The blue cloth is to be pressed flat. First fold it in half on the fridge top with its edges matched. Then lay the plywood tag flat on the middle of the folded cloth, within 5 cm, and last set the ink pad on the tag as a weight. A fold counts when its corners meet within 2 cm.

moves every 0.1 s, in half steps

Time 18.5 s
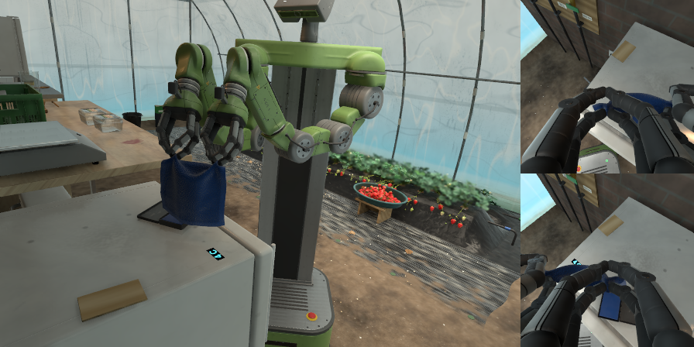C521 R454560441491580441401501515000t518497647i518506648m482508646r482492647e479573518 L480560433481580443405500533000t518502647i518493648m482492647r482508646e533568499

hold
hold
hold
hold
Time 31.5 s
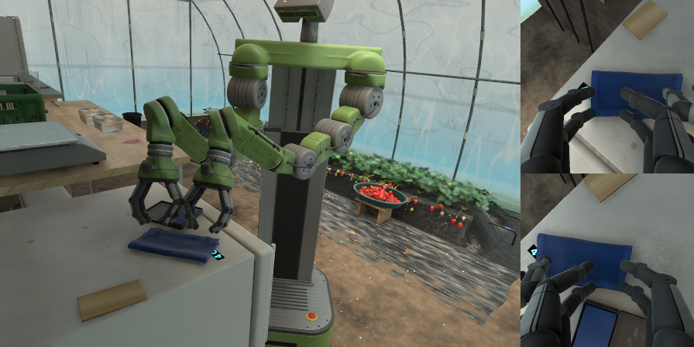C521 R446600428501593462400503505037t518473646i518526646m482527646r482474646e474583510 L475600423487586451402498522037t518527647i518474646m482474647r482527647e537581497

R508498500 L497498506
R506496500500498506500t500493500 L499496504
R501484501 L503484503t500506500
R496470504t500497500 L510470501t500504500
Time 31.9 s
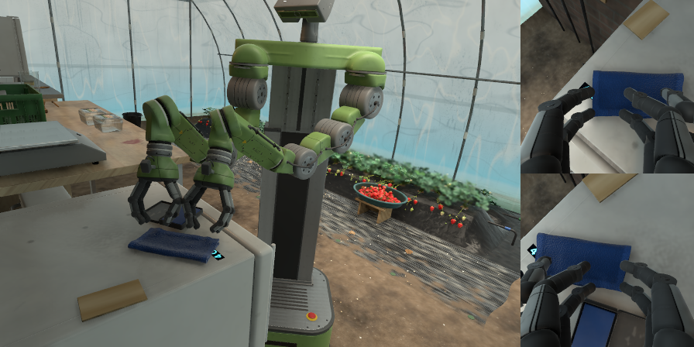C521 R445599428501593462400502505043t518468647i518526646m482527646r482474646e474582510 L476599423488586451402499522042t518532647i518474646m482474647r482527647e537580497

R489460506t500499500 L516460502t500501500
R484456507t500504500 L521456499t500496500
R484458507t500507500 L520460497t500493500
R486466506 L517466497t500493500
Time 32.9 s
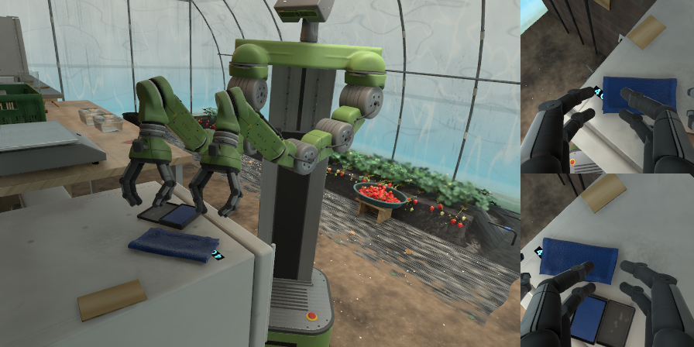C521 R441588429499593462400500505037t518474647i518526646m482527646r482474646e472575508 L480588422489587451402500522036t518526647i518474646m482474647r482526647e536576495

Rt500480504i500520504m500520504r500480504
Rt500465503i500532503m500536503r500464503
Rt500460499i500541499m500539499r500461499
Rt500472496i500531496m500530496r500470496
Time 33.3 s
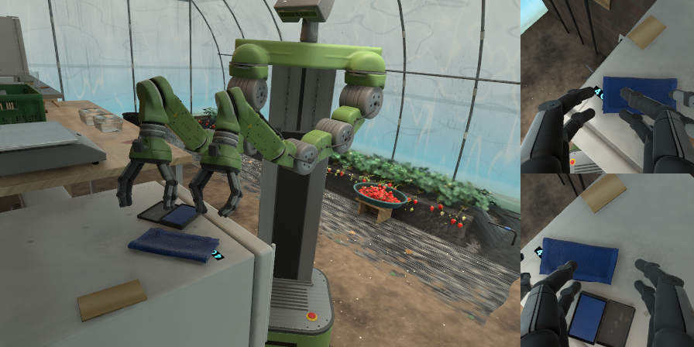C521 R441588429499593462400500505085t518448651i518549651m482551651r482449651e472575508 L480588422490587451402500522036t518526647i518474646m482474647r482526647e536576495

Rt500485496
Rt500494498
Rr500497499
Ri500501500
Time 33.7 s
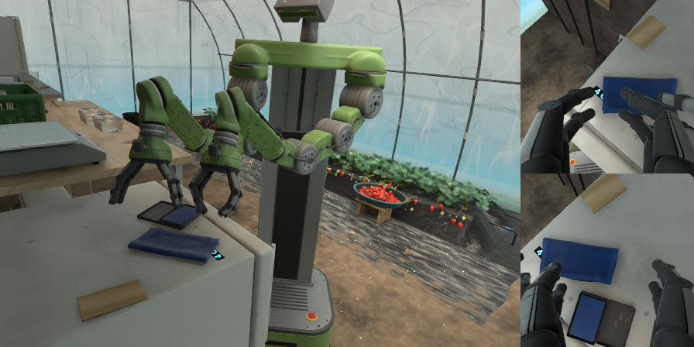C521 R441588429499593462400500505126t518425647i518573646m482573647r482427647e472575508 L480588422490587451402500522036t518526647i518474646m482474647r482526647e536576495

R503498500500496503500t500510500i500495500m500496500r500504500 L507496501
R504498490504486507500t500513500i500489500m500490500r500510500 L518494502501502501500
R503500477508474514500i500488500m500489500r500511500 L534492503503502500500
R503502466511462520500t500508499i500489499m500489499r500510499 L547490505504502499500
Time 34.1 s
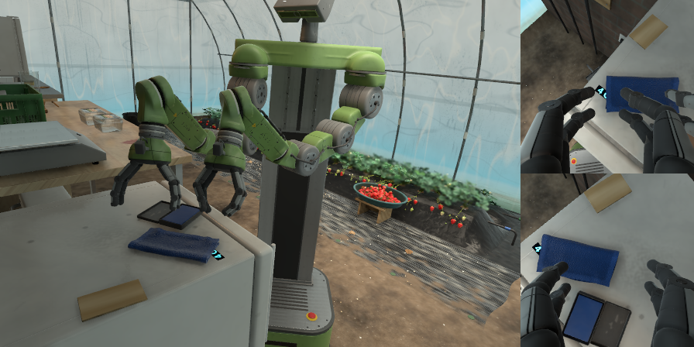C521 R441589427497594465400495494111t518437647i518564647m482564647r482435647e471574505 L483587423489587452403500523036t518526647i518474646m482474647r482526647e538577494

R504504456513452524500t500506500i500489500m500490500r500510500 L557488503504502499500
R505504453514448528500t500505500i500488500m500489500r500511500 L562484503504504499500
R506504452515446530500t500505500i500489500m500489500r500512500 L565484503504504499500
R505504453515444530500t500506500i500495500m500496500r500504500 L565484503506504497500
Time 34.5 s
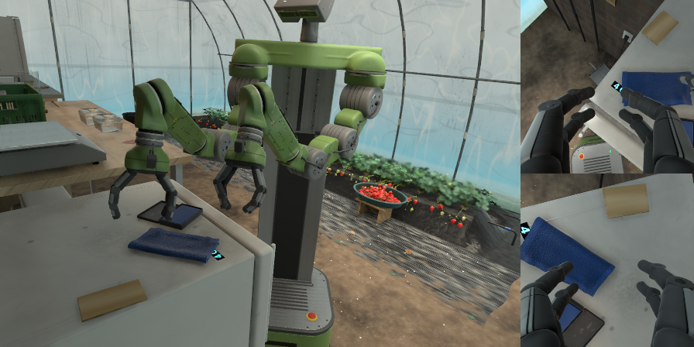C521 R441590417491596474412480458091t518444647i518551647m482552647r482448647e472570494 L496585423488588455403500525036t518526647i518474646m482474647r482526647e544579493

R503504452515444530500t500507500i500496500m500496500r500504500 L566484505506502497500
R505504451514444528500t500504500 L566484505506502497500
R506504452514444528500t500505500i500484499m500485499r500515499 L565484503506504497500
R506504452514444531500t500499500i500499500m500498500r500502500 L565484503506504497500
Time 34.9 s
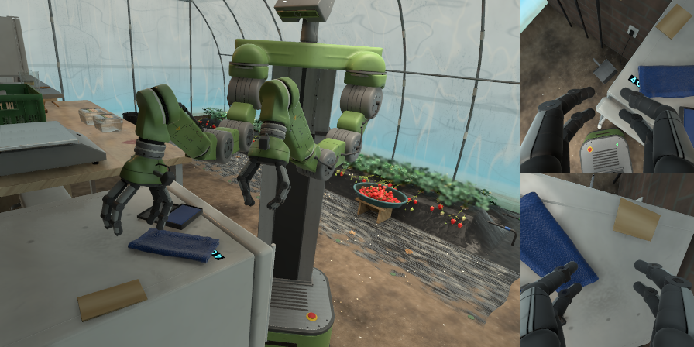C521 R441592406481596480442472424079t518450647i518545646m482547647r482453647e473568484 L509582423488590458404500528036t518526647i518474646m482474647r482526647e552579492

R506504452514444531500t500502500i500498500m500496500r500503500 L566484505507502499500
R505504453515444530500t500502500i500507500m500505500r500495500 L566484505506502500500
R505504453514444528500 L565484503504504499500
R503506452513444530500 L564486505506504497500
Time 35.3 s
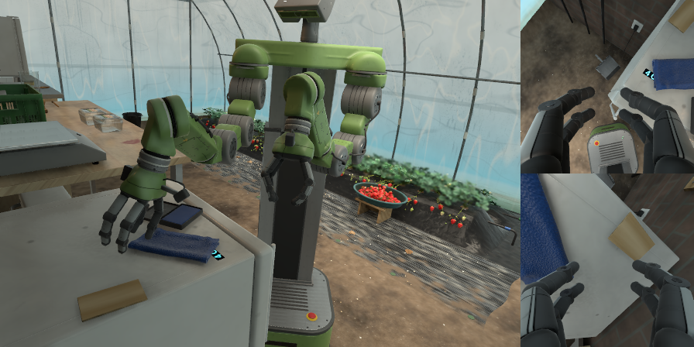C521 R441593396469593481484475405077t518453647i518545646m482545647r482455647e477566477 L523579424488592462405500530036t518526647i518474646m482474647r482526647e561575494

R503506452513444530500m500502500 L564486505506504497500
R505506453515444530500e511496489 L565484503504502499500e547454524
R505506453514446528500e516488482 L564484505504502499500
R504504456513448527500e509494492 L561484505504504499500e537464517
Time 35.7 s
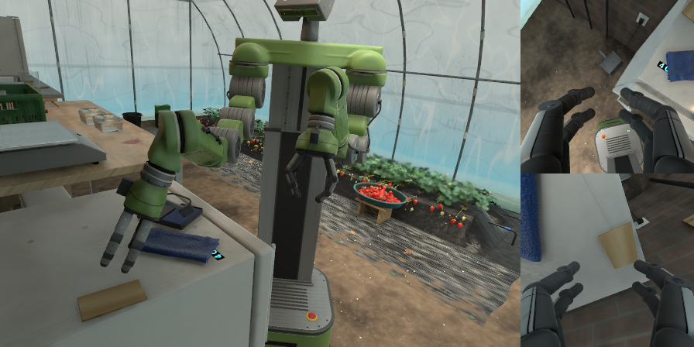C521 R441594385459588477527487405077t518453647i518546646m482547647r482454647e480563472 L536576424488593465405500532036t518526647i518474646m482474647r482526647e570567498

R503506463511454526500 L552486505504504499500e530474510
R502504473508466520500 L540490503
R502500482504478513500 L525492503501500499500
L511496503
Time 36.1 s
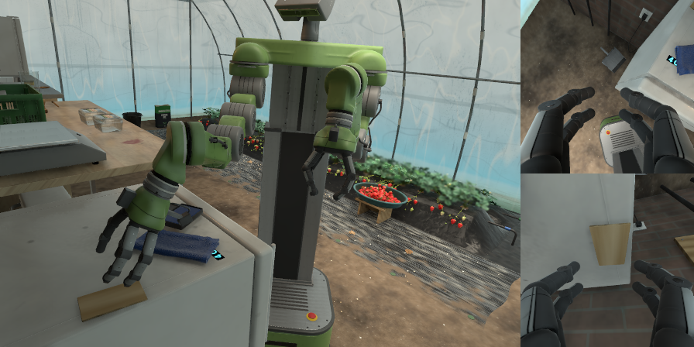C521 R441595378453584471552500415077t518453647i518546646m482547647r482454647e482561471 L545574424488594468406500534036t518526647i518474646m482474647r482526647e575564500

hold
hold
hold
hold
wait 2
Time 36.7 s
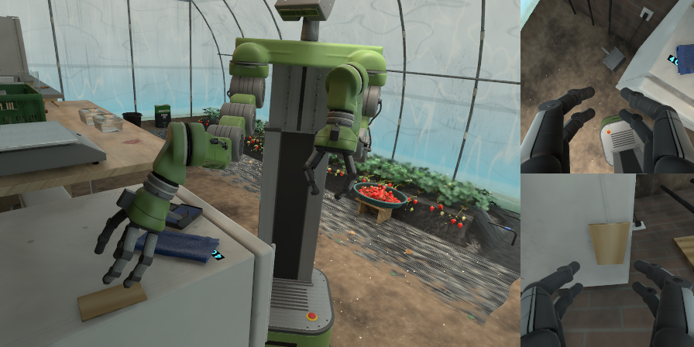C521 R441595378453583471553500415077t518453647i518546646m482547647r482454647e482562471 L545574424489594468406500534036t518526647i518474646m482474647r482526647e575563500

R496516496500498500500
R490532490500496500500
R487540490 L501500501
R490540493500498500500
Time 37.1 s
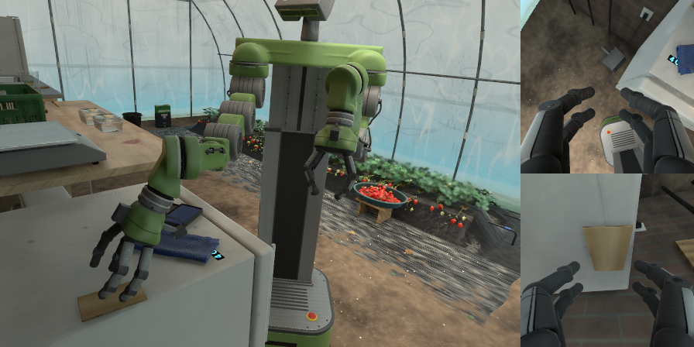C521 R439603376454583470554500416077t518453647i518546646m482547647r482454647e481560470 L545574424489594468406500534036t518526647i518474646m482474647r482526647e575563500

R497536497
R501532501
R501528504
R501524504
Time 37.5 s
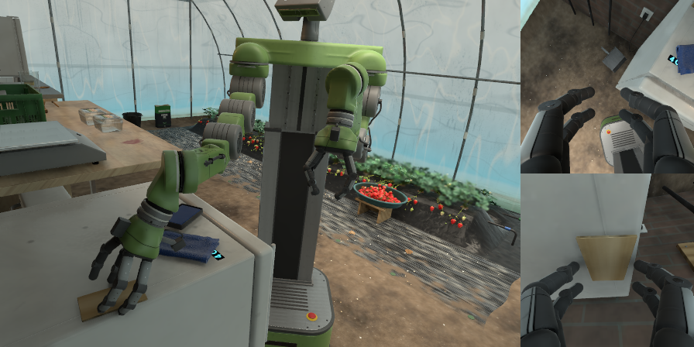C521 R439608375453583470554500416078t518453647i518546646m482547647r482454647e481560470 L545574425489594468406500534036t518526647i518474646m482474647r482526647e575563500

R501524504
hold
hold
R499522504t502500500
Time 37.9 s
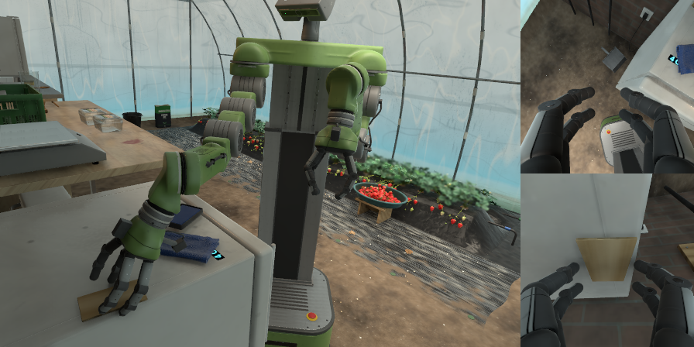C521 R439608375453583470555501416078t517453646i518546646m482547647r482454647e481559470 L545574425489594468406500534036t518526647i518474646m482474647r482526647e575564500

hold
hold
Rt502504500i500497499m500497500r500503499
Rt501509494i500491492m500492493r500509492
Rt501512489i500487487m500488488r500512487
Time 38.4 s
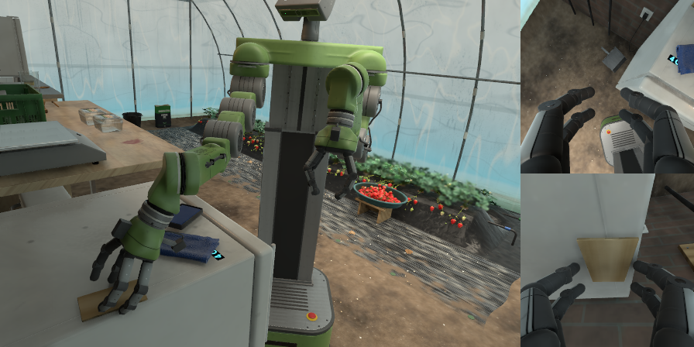C521 R439609375453583470555501416074t517455643i518545643m482541644r482460643e481559470 L545574425489594468406500534036t518526647i518474646m482474647r482526647e575564500

Rt501515486i500489491m500488485r500512486
Rt501513495i500492502m500500503r500500503
Rt501506505i500488505m500499507r500501507 L500498503
Rt500500509i500485504m500495507r500504507
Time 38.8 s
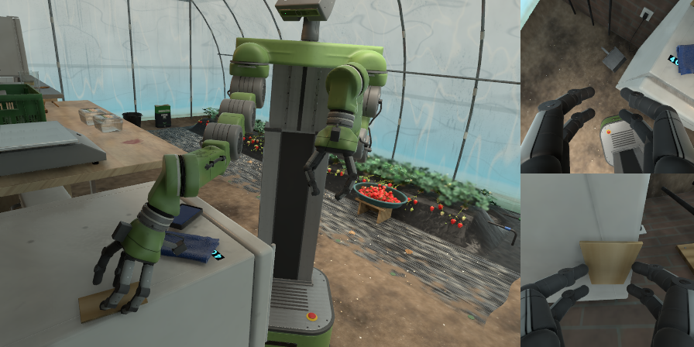C521 R440609375454583469555499416058t518468638i518542641m482536642r482465641e481560470 L545574424489594468406500534036t518526647i518474646m482474647r482526647e575563500

Rr500508501
Rt500502500i500483495m500491496r500509496
Rt500502498
R494516506i500484494r500503496
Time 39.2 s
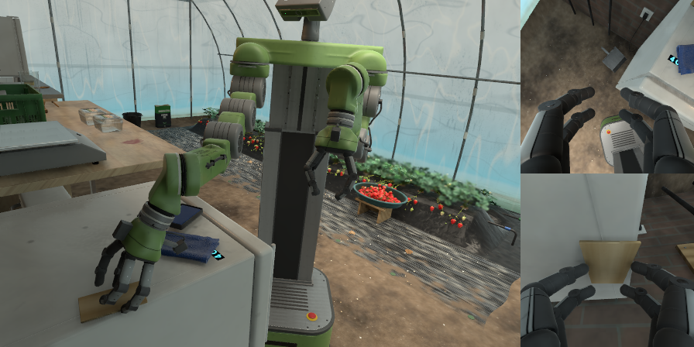C521 R440609374454583470555500416057t518468639i518541641m482526639r482475638e481560470 L545574424489594468406500534036t518526647i518474646m482474647r482526647e575564500

hold
hold
L500498503
hold
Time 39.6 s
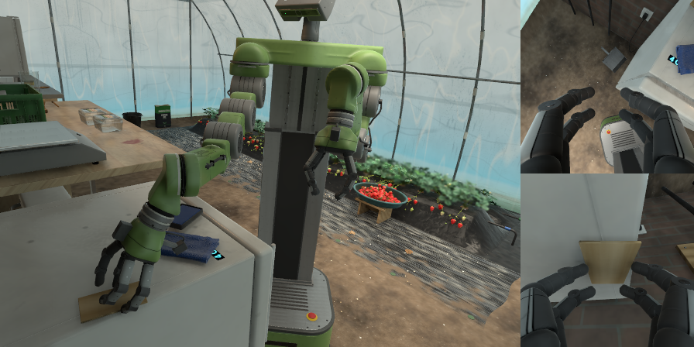C521 R440609374454583470555500416058t518467638i518541640m482526638r482475637e481560470 L545574424489594468406500534036t518526647i518474646m482474647r482526647e575563500

hold
hold
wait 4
R496508510
R496506510
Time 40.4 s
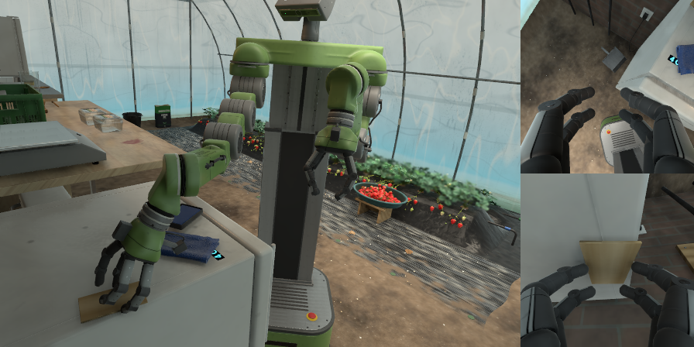C521 R440609374454583470555500416058t518468638i518541640m482526638r482475637e481560470 L545574424489594468406500534036t518526647i518474646m482474647r482526647e575563500

R494502508
R496496507
R496482510
R497464511m500501500r500499501
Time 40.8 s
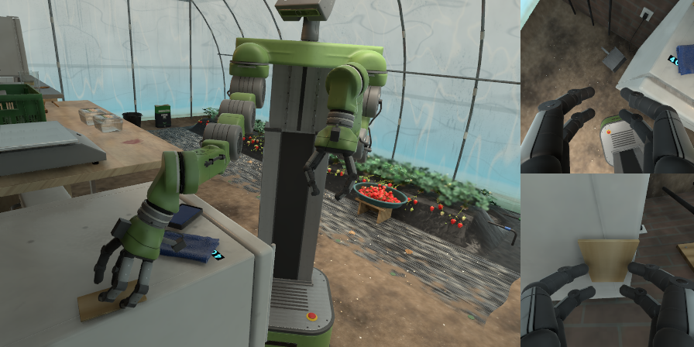C521 R439607375454584470554500416052t518466639i518535639m482526638r482475637e481560470 L545574424489594468406500534036t518526647i518474646m482474647r482526647e575563500

R503450514t500504496i500489495m500499496r500501497
R510446516t500507496i500492496
R513452516t500508495i500493496 L503500503
R511462514t501510494i500487491m500495492r500505493 L501500501
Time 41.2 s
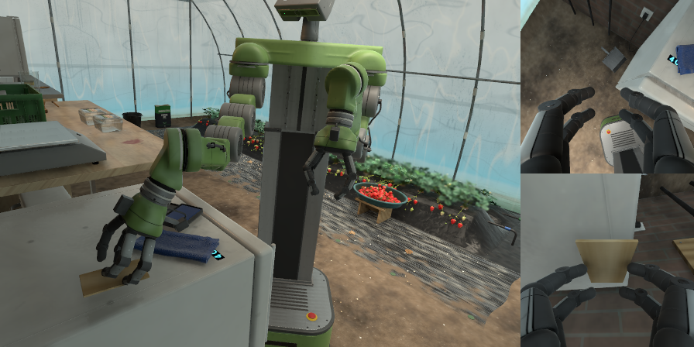C521 R440597378454583469555500416053t518466637i518535637m482524634r482476634e481562471 L545574424489594468406500534036t518526647i518474646m482474647r482526647e575563500

R507476510t501509491i500488491m500498493r500502494
Rt500508493i500489493m500501496r500499496
Rt500507494i500490495m500505500r500495500
Rt500506497m500506501r500495501 L503498503
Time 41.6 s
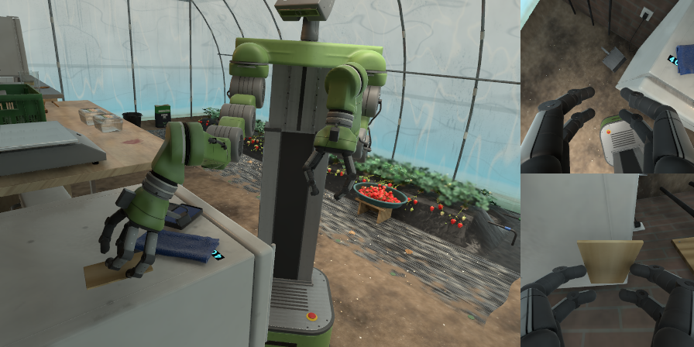C521 R441595378454583470555500416056t518466632i518538633m482524629r482476629e482562471 L544574424489594468406500534036t518526647i518474646m482474647r482526647e575563500

Ri500490497r500496501 L503498503
Rt500505498m500503501r500497501
Rm500502501
hold
hold
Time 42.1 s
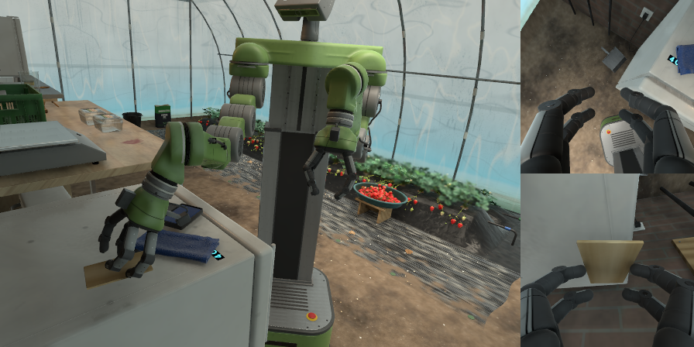C521 R441596378454583470555500416056t519466632i518538633m482528630r482472630e482562471 L545574424489594468406500534036t518526647i518474646m482474647r482526647e575563500

R507498518500508500500
R515498535500516500500
R524496550500526500500i501489497m500499500r500501500
R531496560500532500500i501489497
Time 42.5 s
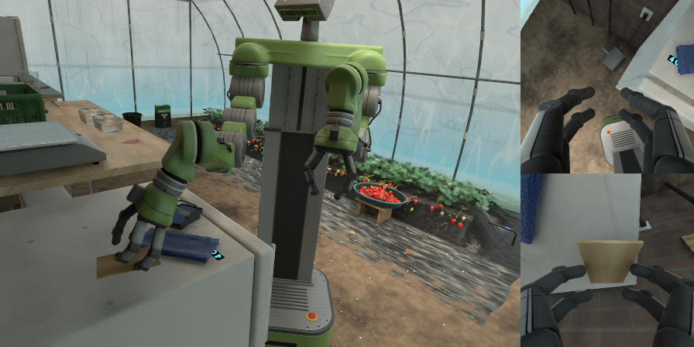C521 R444595386450584476543499410056t519466632i518537633m482528630r482473630e484567473 L545574424489594468406500534036t518526647i518474646m482474647r482526647e575563500

R532496567500536500500i501489497
R532496569500538500500
R532496569501538501500
R535496570503538500500i501490497m500501500r500499500
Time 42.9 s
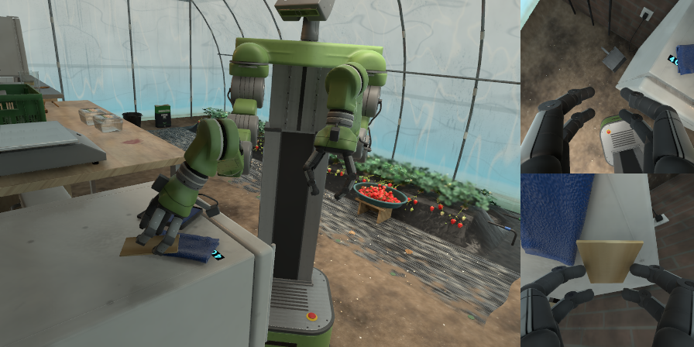C521 R451595400446583489518499402056t519465632i518537633m482527630r482473630e489573477 L545574424489594468406500534036t518526647i518474646m482474647r482526647e575563500

R532496569501538499500i501490497
R532498569501538499500i501491497
R531500568503538500500i501490497
R528504565501536501500i501490497
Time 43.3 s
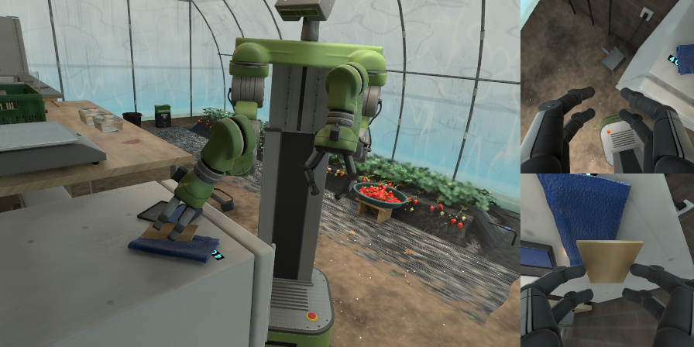C521 R457595414445584504491499400056t519465632i518537633m482528630r482472630e493575481 L545574424489594468406500534036t518526647i518474646m482474647r482526647e575563500

R517524551501528501500i501490497r500501500
R505544537501518499500i501490497m500499500
R497550520501510499500i501489497
R493546510i501490497
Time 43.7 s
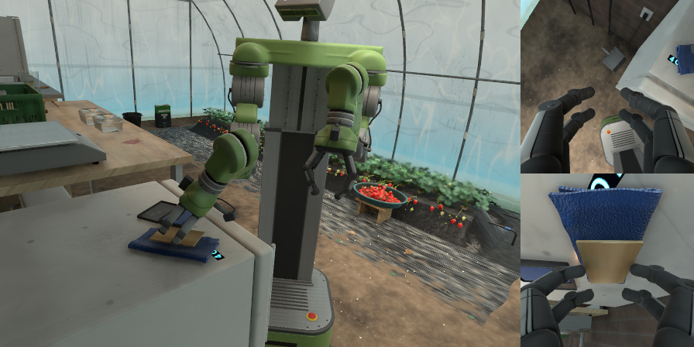C521 R458604421446584511480500402056t519465632i518537633m482528630r482473630e493577487 L545574424489594468406500534036t518526647i518474646m482474647r482526647e575563500

R496536504i501490497
R500524503i501490497r500499500
R501512501i501490497m500501500
Rt500506499i501491497
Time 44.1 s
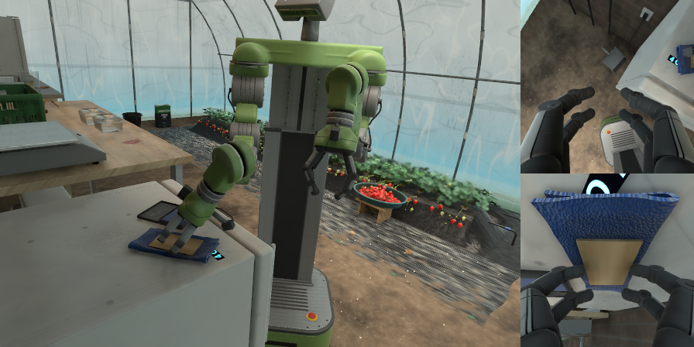C521 R458608421446584511479499402056t519465631i518537633m482528630r482473630e493580487 L545574424489594468406500534036t518526647i518474646m482474647r482526647e575563500

Ri501491498
Ri501490498
Ri501490498
Ri501489498
Rt500504499i501491498
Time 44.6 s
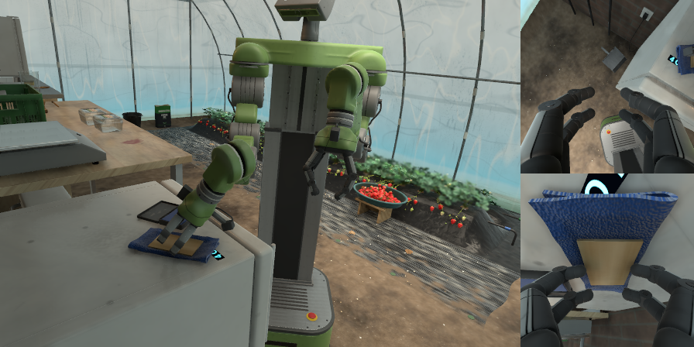C521 R458608421446584511479499402056t519466632i518538633m482528630r482472630e493580487 L545574424489594468406500534036t518526647i518474646m482474647r482526647e575563500

R501498504t500502500i500497500
R501494504t500500501i500500501
R503490503t500499501i500502502m500502500r500498500
R501486501t500497503i500503503m500503500r500497500
